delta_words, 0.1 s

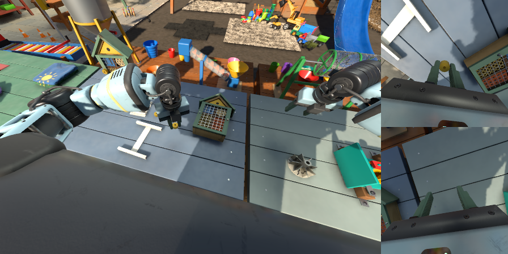R 437 393 347, 12 94 33, 95 -1 -32, 59. L -64 431 302, -1 100 0, 93 1 36, 23. Base. Head 15 56. Camera 531, 0 83 56, 100 0 0

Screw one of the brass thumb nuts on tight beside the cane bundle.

R right 0 L right 35 up 6 away 31 ccw 18 close 23 B500500500
